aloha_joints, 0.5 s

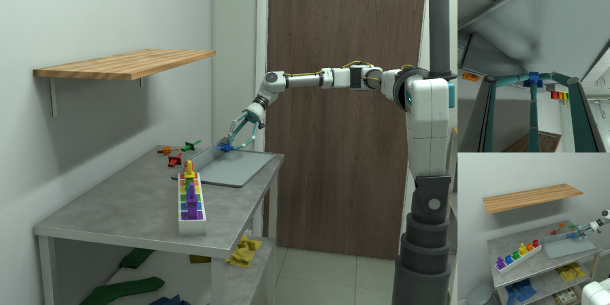R joints 90 73 -88 90 129 -52 -117, 679 -345 60, 40 66 -63, -58 72 39, 17, tips 0 -17 199, 14 10 200, -9 5 197. Torso joints 262. Base. Camera 292 1532 567, 20 -94 -27, -98 -21 1
[1.579, 1.267, -1.528, 1.572, 2.244, -0.904, -2.049, 0.10, 0.000, -0.017, 0.199, 0.014, 0.010, 0.200, -0.009, 0.005, 0.197, 0.262, 0.000, 0.000, 0.000]

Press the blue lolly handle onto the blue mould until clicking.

[1.596, 1.272, -1.526, 1.600, 2.223, -0.911, -2.018, 0.01, 0.000, -0.012, 0.198, 0.009, 0.001, 0.197, -0.008, 0.005, 0.197, 0.262, 0.000, 0.000, 0.000]
